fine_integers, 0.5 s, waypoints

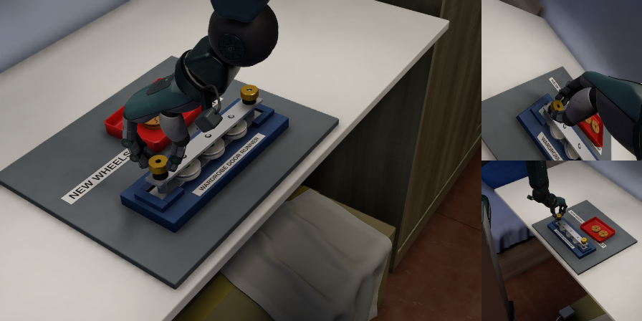R 411 -379 94, 2 -3 -100, 66 -75 3, 21, tips 15 30 124, 23 66 125, 6 65 125. Base. Camera 600 249 639, -34 -68 -65, -88 47 -3
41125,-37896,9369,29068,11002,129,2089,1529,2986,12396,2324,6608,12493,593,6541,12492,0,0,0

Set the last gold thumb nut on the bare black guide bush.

41151,-37938,9359,29070,11002,129,3168,1515,2324,12434,2351,6991,12529,593,7080,12513,-6,0,-4
